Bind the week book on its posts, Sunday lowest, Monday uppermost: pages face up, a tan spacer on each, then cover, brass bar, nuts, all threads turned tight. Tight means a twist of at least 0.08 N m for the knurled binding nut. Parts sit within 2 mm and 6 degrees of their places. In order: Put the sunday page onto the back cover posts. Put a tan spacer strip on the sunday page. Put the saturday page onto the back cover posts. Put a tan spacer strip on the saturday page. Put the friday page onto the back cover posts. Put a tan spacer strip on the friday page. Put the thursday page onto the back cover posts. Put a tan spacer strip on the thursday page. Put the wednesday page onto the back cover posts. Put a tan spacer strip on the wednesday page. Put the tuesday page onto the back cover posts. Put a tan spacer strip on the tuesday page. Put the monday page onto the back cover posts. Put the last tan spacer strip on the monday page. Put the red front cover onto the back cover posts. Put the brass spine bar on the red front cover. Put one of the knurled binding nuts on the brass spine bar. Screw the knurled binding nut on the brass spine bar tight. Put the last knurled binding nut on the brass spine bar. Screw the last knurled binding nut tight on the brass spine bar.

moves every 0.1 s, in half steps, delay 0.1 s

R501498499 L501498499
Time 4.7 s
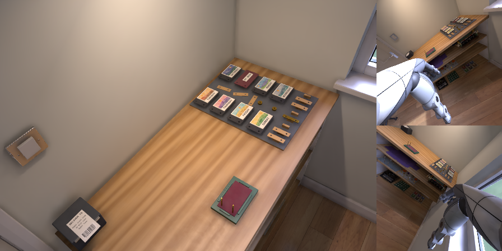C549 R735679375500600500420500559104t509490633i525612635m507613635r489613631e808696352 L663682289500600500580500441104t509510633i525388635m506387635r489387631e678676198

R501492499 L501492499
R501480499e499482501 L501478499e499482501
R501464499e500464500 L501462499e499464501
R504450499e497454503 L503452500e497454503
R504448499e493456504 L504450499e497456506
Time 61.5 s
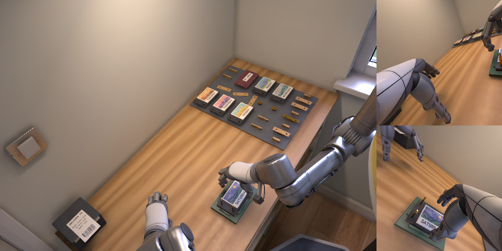C549 R524717376498600501421498562075t511505634i526596635m507596636r490544568e620690402 L466722354506594533524531408104t509510633i525388635m506387635r489387631e516661244

R531486591e539486565
R535504604e553480571
R535506607r500500501e556474571
R537506606e557470570
R538506602e559466568
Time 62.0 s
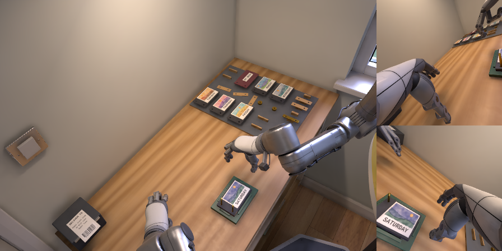C549 R532715402498600501421498562075t511505634i526596635m507597636r490544571e634684421 L466722354506594533524531408104t509510633i525388635m506387635r489387631e516661244

R544508599e563460564
R550508599e568454560
R557506595e572448553
R565506587e577442546
R577506573
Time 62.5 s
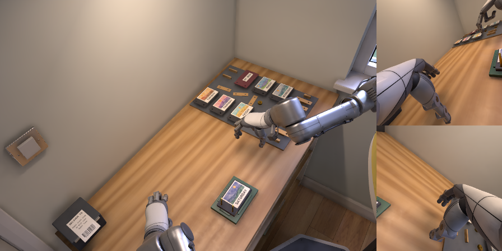C549 R545717428498600501421498562075t511505634i526596635m507597636r490544571e654670436 L466722354506594533524531408104t509510633i525388635m506387635r489387631e516661244

R589506562
R596506544
R598504531e591436497
R586506521e574444494
R566510515e554458490
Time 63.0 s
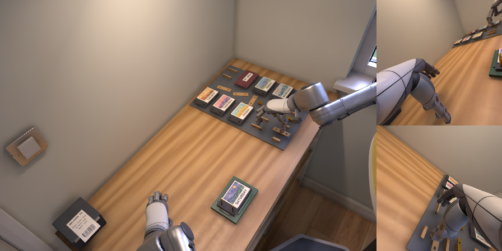C549 R569719442498600501421498562075t511505634i526596635m507597636r490544571e678653438 L467722354506594533524531408104t509510633i525388635m506387635r489387631e516661245

R544516508e533478488
R524518505
hold
R503502497
hold
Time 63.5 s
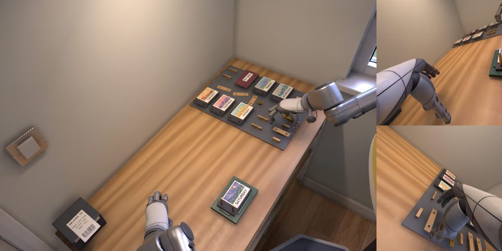C549 R577722444498600501421498562075t511505634i526596635m507597636r490544571e683650436 L466722355506594533524531408104t509510633i525388635m506387635r489387631e516661245

hold
R501498499
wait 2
R500498497
hold
R500498497
hold
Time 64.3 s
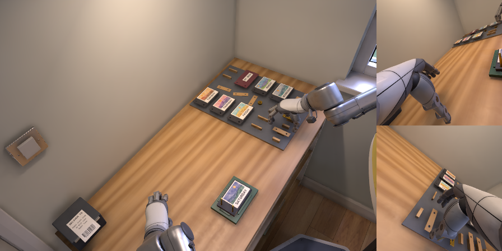C549 R577722444498600501421498562075t511505634i526596635m507597636r490544571e683650435 L466722354506594533524531408104t509510633i525388635m506387635r489387631e516661245

hold
R501510499
R503522500
R503528500
R501528499
R501522499
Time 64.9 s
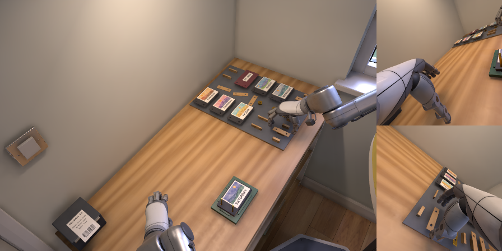C549 R577727444498600501421498562075t511505634i526596635m507597636r490544571e683653433 L466722354506594533524531408104t509510633i525388635m506387635r489387631e516661245

R501516499
R501510499
R501506499
R501502499
hold
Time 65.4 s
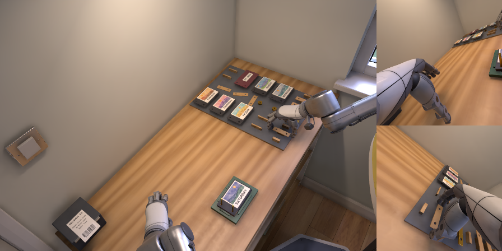C549 R577731444498600501421498562075t511505634i526596635m507597636r490544571e682655432 L466722354506594533524531408104t509510633i525388635m506387635r489387631e516661245

hold
Rt501503500i500496500m500497500
Rt501505500i500495500m500495500
Ri500495500m500495500
Rt501505500i500495500m500495500
Rt500501500i500499500m500499500
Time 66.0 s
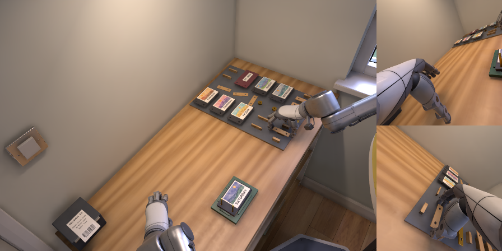C549 R577731444498600501421498562067t512508634i526592635m507592636r490544571e682655432 L466722354506594533524531408104t509510633i525388635m506387635r489387631e516661245

Rt500506500i499498500m500498499r500500498
Rt500506500r500500497
Rt500507500r500500497
Rt500506500i500497500r500500497
Rt500506500m500497500r500500497
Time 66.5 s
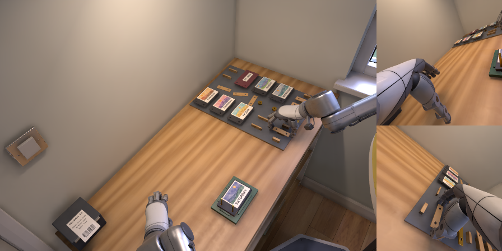C549 R577731444498600501421498562067t512509634i525592635m507592635r490544568e682655432 L466722354506594533524531408104t509510633i525388635m506387635r489387631e516661245

Rt500505500
R501494499t500505500r500501498
R501486499
R501476499
R500464497e501484518
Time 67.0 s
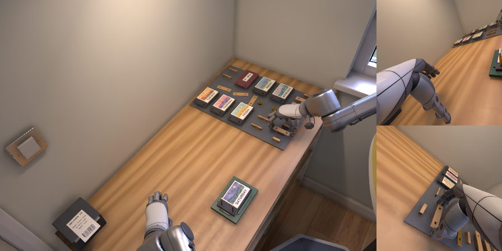C549 R577728444498600501421498562067t512509634i526592635m507592635r490545565e683653432 L466722354506594533524531408104t509510633i525388635m506387635r489387631e516661245

R487454493e491488525
R469448488e475500529
R444454481e450524525
R419472472e423552518
R406486459e405568507
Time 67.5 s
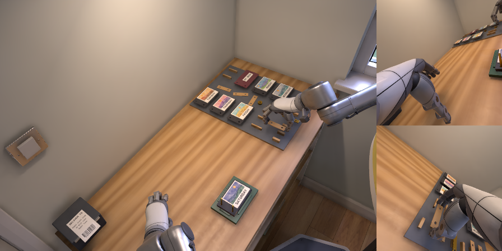C549 R565718440498600501421498562067t512509634i526592635m507592635r490545565e673657438 L467722354506594533524531408104t509510633i525388635m506387635r489387631e516661245

R404490448t500506500
R411490438500498500500t500506500
R419490428t500506500
R427490420t500506500e405558463
R436492412t500506500e409552456
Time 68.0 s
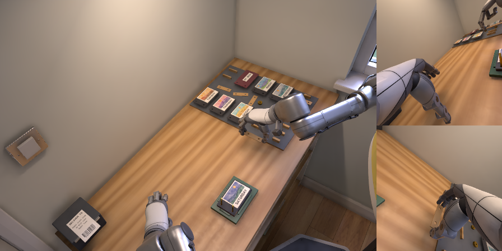C549 R542715423498600501421498561067t512509634i526592635m507592635r490545565e647675432 L466722354506594533524531408104t509510633i525388635m506387635r489387631e516661245

R445492406t499506500e417546450
R452492402t499506500
R458490400500498500500t499506500
R465492399t499506500
R468492396t499506500e435524435
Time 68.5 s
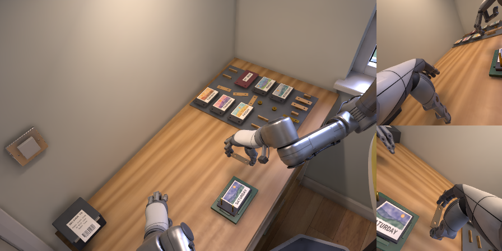C549 R528714396499600502421498561067t512509634i526592635m507592635r490545565e627686415 L466722354506594533524531408104t509510633i525388635m506387635r489387631e516661244

R468492396t499506500e435520435
R469494403t499506500e441514435
R473496413t499506500e449510441
R478504430t499506500
R483516450t499506500
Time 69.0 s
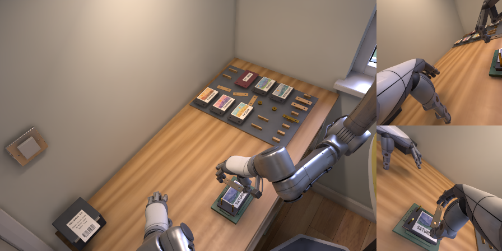C549 R519714370499600502421498561067t512509634i526592635m507592635r490545565e612690399 L466722354506594533524531408104t509510633i525388635m506387635r489387631e516661244

R488520470t499506500
R493516484t499506500
R496512493t499506500
R499510496t499506500
R500506497t499506500
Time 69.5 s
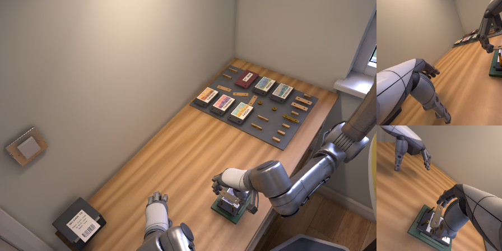C549 R517718366499600502421498561067t512509634i526592635m507592635r490545565e611690395 L466722354506594533524531408104t509510633i525388635m506387635r489387631e516661244

Rt499506500
Rt499506500
Rt499506500
Rt499506500
Rt499506500i500498500
Rt499506500
R504500504t499505500
Rt499505500
Rt499506500
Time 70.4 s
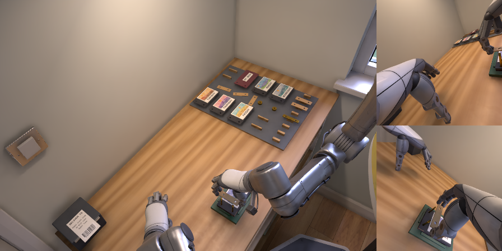C549 R517718366499600501421498561067t512509634i526592635m507592635r490545565e611690395 L466722354506594533524531408104t509510633i525388635m506387635r489387631e516661244

R503498500t499506500
Rt499506499
Rt499505499
R499496496500498500500t499505500
R496494493t499505500
R493496490501498501500t499506500
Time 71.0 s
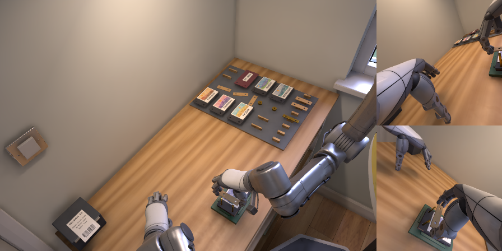C549 R517718366499600501420498560067t512509634i526592635m507592635r490545565e610690395 L466722354506594533524531408104t509510633i525388635m506387635r489387631e516661244

R493500490t499506500m500498500
R496502493500498500500t499506500
R499504496t499505500
R501504499t498505500
R503504500t498505500
